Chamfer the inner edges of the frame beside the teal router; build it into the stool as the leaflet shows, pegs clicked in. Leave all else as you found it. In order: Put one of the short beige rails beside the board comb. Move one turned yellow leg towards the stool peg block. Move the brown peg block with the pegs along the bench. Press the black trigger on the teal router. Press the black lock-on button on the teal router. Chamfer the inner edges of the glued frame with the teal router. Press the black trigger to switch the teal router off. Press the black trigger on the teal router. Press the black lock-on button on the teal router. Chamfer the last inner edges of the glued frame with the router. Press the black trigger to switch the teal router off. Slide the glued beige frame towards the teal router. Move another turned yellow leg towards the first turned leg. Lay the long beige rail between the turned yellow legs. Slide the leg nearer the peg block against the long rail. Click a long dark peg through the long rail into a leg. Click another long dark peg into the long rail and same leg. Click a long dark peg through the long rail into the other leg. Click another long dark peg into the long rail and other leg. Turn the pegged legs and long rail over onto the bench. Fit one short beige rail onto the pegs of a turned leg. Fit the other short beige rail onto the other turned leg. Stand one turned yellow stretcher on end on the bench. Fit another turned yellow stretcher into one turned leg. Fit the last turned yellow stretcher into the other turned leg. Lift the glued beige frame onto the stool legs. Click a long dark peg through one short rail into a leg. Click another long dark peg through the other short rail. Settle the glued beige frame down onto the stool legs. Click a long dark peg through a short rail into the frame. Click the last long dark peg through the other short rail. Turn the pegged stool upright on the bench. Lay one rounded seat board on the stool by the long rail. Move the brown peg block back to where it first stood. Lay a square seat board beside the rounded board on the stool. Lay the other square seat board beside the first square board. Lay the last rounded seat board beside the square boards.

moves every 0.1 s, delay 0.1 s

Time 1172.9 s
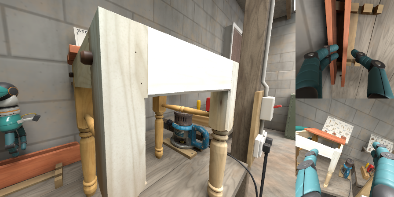C509 R607450282438492578574460554126t500425646i512574647m488574646e610521226 L380562360504600503556501417030t500524646i512477646m488477646e388503284 E518509

E616553
E589541
E555525
hold
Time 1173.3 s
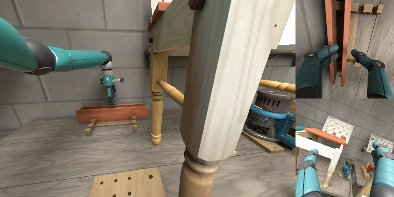C522 R622445228481492598591460514126t500425646i512574647m488574646e598515176 L455557401505600501511501401030t500524646i512477646m488477646e428498330 E546521

hold
hold
hold
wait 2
L501511498
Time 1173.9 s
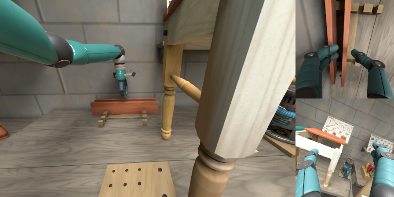C523 R622444221487492599591460509126t500425646i512574647m488574646e595515171 L466556404505600501506501400030t500524646i512477646m488477646e434497334 E549523

L502521497
L502524497
L501520499
L501517499
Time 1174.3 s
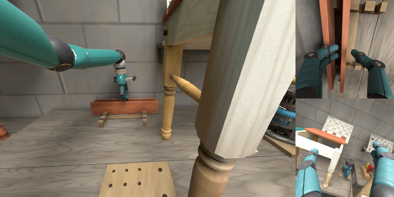C523 R622444221487492599591460509126t500425646i512574647m488574646e595515171 L466563403505600501506501400030t500524646i512477646m488477646e435500333 E549523

L501513499
L500510500
L500507500499500501500
L500504500
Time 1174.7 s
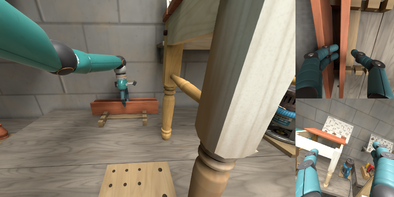C523 R622444221487492599591460509126t500425646i512574647m488574646e595514171 L466569403505600501506501400030t500524646i512477646m488477646e437502333 E549523

L500502501500500500500
hold
L500500500
hold
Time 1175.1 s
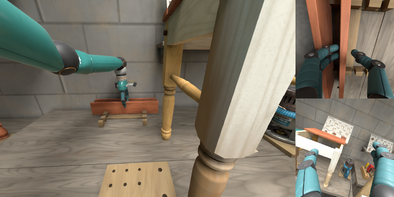C523 R622444221487492599591460509126t500425646i512574647m488574646e595515171 L466571403504600500506500400029t500524646i512477646m488478646e439502333 E549523

hold
L500500501t500496500i500503500m500503500
L500500502t500495500i500504500m500504500
Lt500495500i500504500m500504500
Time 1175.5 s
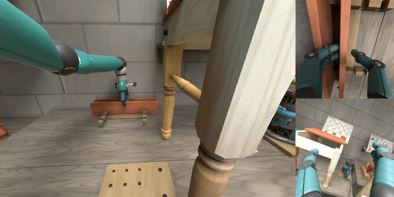C523 R622444221487492599591460509126t500425646i512574647m488574646e595515171 L466570403504600500506500400028t500523645i512478646m488478646e438502333 E549523

L500500501t500495500i500504500m500504500
Lt500495500i500504500m500504500
Lt500495500i500504500m500504500
Lt500495500i500504500m500504500
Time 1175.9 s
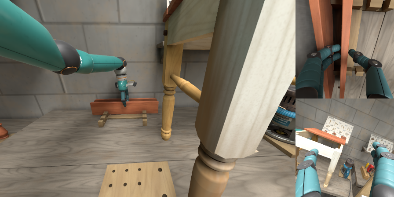C523 R622444221487492599591460509126t500425646i512574647m488574646e595515171 L466570403504600500506500400017t500517645i512483646m488483646e439502333 E549523

Lt500499500i500504500m500499500
Lt500493497i500505498m500505498
Lt500482491i500513494m500514494
Lt500473484i500521490m500522490
Lt500472484i500522490m500522490
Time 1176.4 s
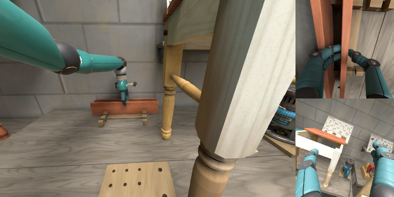C523 R622444221487492599591460509126t500425646i512574647m488574646e595515171 L466570403504600500506500400011t500514645i512485646m488485646e439502333 E549523

Lm500522490
hold
hold
L500491500
L500481500
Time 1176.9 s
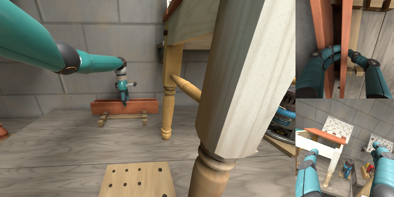C523 R622444221487492599591460509126t500425646i512574647m488574646e595514171 L466570403504600500506500400010t500513645i512486646m488486646e439502333 E549523

L499472500
L500467500
L500461500
L500458498500501501500
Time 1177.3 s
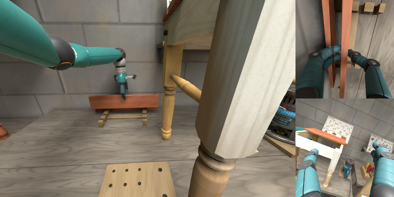C523 R621444221487492599591460509126t500425646i512574647m488574646e595514171 L466558403504600501506500400010t500513644i512486646m488486646e435499334 E549523

L500464492504504505500
L500474485509509509500
L500479479511513512500
L502477477513515513500
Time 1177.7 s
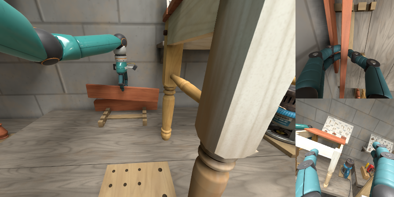C523 R622444221487492599591460509126t500425646i512574647m488574646e595515171 L466544399495599510496510401010t500513644i512486646m488486646e427495333 E549523

L504473477514516513500
L504468478514516513500
L505462480514517513500e484476499
L506459480514517512500e486471500
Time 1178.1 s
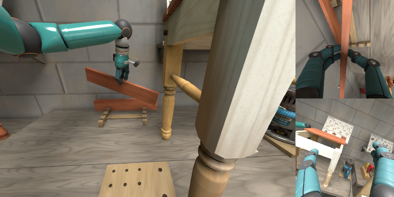C523 R621444221487492599591460509126t500425646i512574647m488574646e595515171 L467531390481592534468527409010t500513644i512486646m488486646e417490331 E549523

L508455481514517512500e489461501
L508453481513518512500e493460501
L509449482513518512500e496459500
L510452482513517512500e496459498
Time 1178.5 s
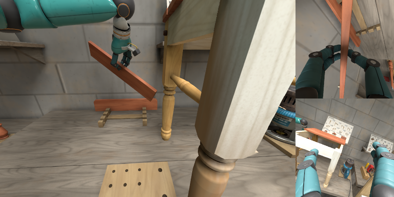C523 R622444221487492599591460509126t500425646i512574647m488574646e595514171 L471510382478578559440537429010t500513644i512486646m488486646e411474331 E549523

L511448484513518511500e499465497
L511447484512518511500
L512451483512518512500
L513446484513518511500
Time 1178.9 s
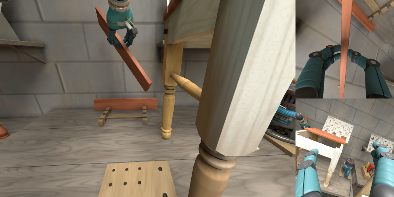C523 R622444221487492599591461509126t500425646i512574647m488574646e595514171 L476487374485561578417535456010t500513644i512486646m488486646e411459330 E549523

L514449484512518512500
L515450484512518512500
L517450483512518512500
L519450483512518512500
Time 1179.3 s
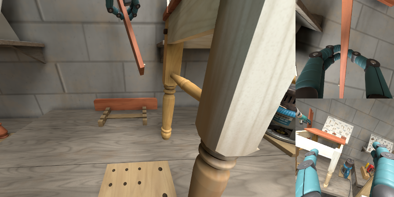C523 R622443221487492599591460509126t500425646i512574647m488574646e595514171 L483464367499543590404524488010t500513644i512486646m488486646e411451328 E549523

L520451483511518513500
L521452482511518514500
L523454482512518514500
L525455482512519514500
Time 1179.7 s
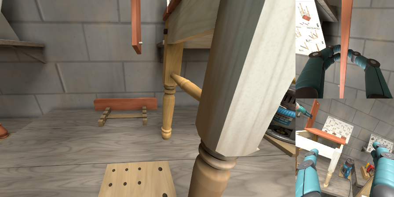C523 R622443221487492599591460509126t500425646i512574647m488574646e595514171 L492442359517529594402503517010t500512644i512486646m488486646e416449331 E549523

L527457481511519515500e521491506
L528459480511518515500e520485504
L530462479511517515500e523484504
L533468479511517516500
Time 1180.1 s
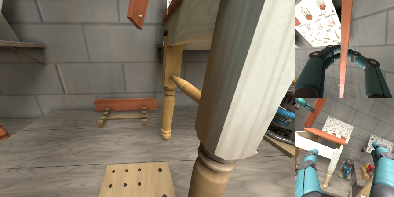C523 R622444221487493599591460509126t500425646i512574647m488574646e595514171 L505424351537520591412477542010t500512644i512486646m488486646e425446334 E549523

L534467477512516516500e530484503
L536473476511516517500e530480499
L539478475510515517500e533482499
L542483473511515518500e540485498
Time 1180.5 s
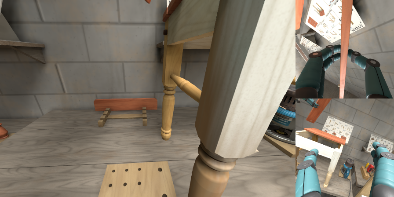C523 R621444221487492599591460509126t500425646i512574647m488574646e595515171 L521411340554518582434448555010t500512644i512486646m488486646e439439335 E549523

L545491473511514519500e543487496
L547494472511513519500e541484492
L547502472510510518500e536479487
L546507472510508517500t500474486i500522490m500523489e536481485
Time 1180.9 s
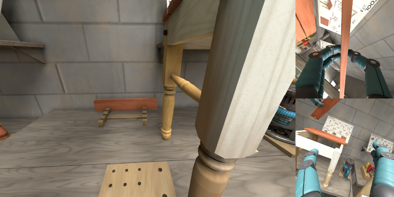C523 R622444221487492599591461509126t500425646i512574647m488574646e595515171 L542408328563524574465424555010t500512644i512486646m488486646e458432333 E549523

L545513473510508516500e539490486
L545518473509507516500e540494485
L544522474508505515500e541495482
L543525475508504514500
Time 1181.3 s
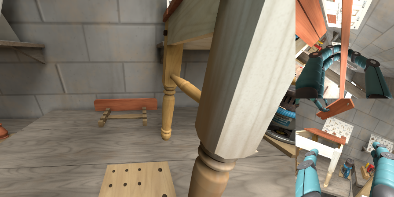C523 R621444221487492599591460509126t500425646i512574647m488574646e595515171 L562415316564530571491411545010t500512645i512486646m488486646e475426326 E549523

L542529476508503513500
L540529476508502512500
L539531477507501512500
L537533478507501511500
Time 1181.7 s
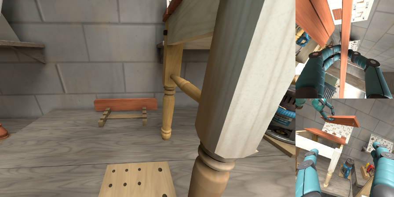C523 R621444221487492599591460509126t500425646i512574647m488574646e595514171 L580428306560534572512407535010t500512645i512486646m488486646e493426316 E549523

L531528481506501509500
L523520487504501506500
L511510493503501503500
L502503498
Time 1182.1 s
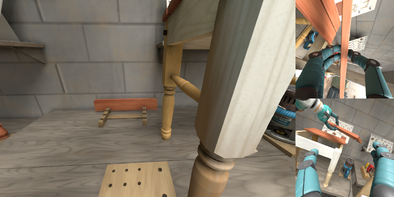C523 R622444221487492599591460509126t500425646i512574647m488574646e595514171 L593439298556536575524407527010t500512645i512486646m488486646e506429306 E549523

hold
hold
hold
B499498503
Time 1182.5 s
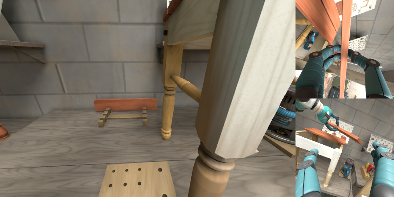C523 R622444221487492599591460509126t500425646i512574647m488574646e595514171 L593439298556536575524407526010t500512645i512486646m488486646e507429305 E549523

B498494508
B496490514
B494486519
B493482524
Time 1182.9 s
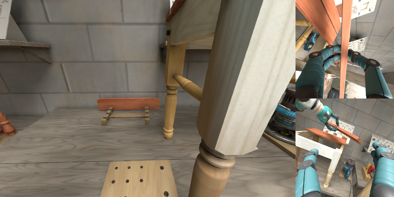C523 R622444221487492599591460509126t500425646i512574647m488574646e594514171 L593439298556536575524407527010t500512645i512486646m488486646e507429306 E549523

B492478529
B490475534
B489472538
B489470542
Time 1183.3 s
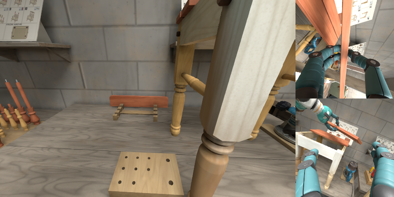C523 R622444221487493599591460509126t500425646i512574647m488574646e594514171 L593439298556536575524407527010t500512645i512486646m488486646e508429307 E549523

B488468545
B487465547
B487463549
B487463551
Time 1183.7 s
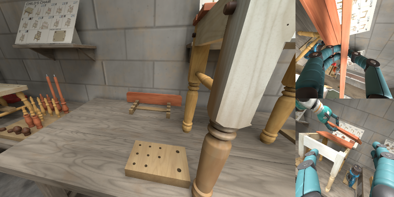C523 R621444221487493599591460509126t500425646i512574647m488574646e593514170 L593439298556536575524407527010t500512645i512486646m488486646e508429307 E549523

B486463551
B486462551
B486462551
B487463550
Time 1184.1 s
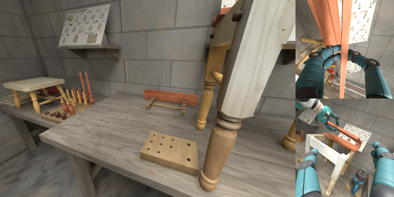C523 R621444221487492599591460509126t500425646i512574647m488574646e593514171 L593439298556536575524407527010t500512645i512486646m488486646e508429307 E549523

B487465549
B487466547
B488468544
B489470540
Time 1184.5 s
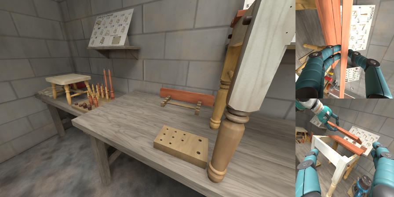C523 R622444221487492599591460509126t500425646i512574647m488574646e593514171 L593439298556536575524407527010t500512645i512486646m488486646e508429307 E549523

B490473537
B491477532
B492480528
B494484523
